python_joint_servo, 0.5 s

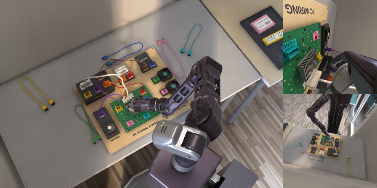R joints 44 59 -116 98 -72 -48 78, 412 -232 77, 80 -24 -56, 35 93 10, 43, tips 8 1 104, 13 77 106, 5 37 55, -8 36 48, -18 34 44. Torso joints 827. Base. Camera 33 258 1583, 23 -33 -92, -78 -63 3
arm.servo_j([0.774, 1.025, -2.023, 1.714, -1.257, -0.843, 1.363])
arm.gripper.move(0.043)
arm.move_thumb(0.008, 0.001, 0.104)
arm.move_index(0.013, 0.077, 0.106)
arm.move_middle(0.005, 0.037, 0.055)
arm.move_ring(-0.008, 0.036, 0.048)
arm.move_little(-0.018, 0.034, 0.044)
torso.move(0.827)
base.move(0.000, 0.000, 0.000)

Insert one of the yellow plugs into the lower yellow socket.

arm.servo_j([0.760, 1.138, -2.023, 1.973, -1.190, -0.896, 1.168])
arm.gripper.move(0.046)
arm.move_thumb(0.013, 0.000, 0.104)
arm.move_index(0.013, 0.079, 0.105)
arm.move_middle(0.005, 0.037, 0.062)
arm.move_ring(-0.008, 0.034, 0.054)
arm.move_little(-0.017, 0.033, 0.049)
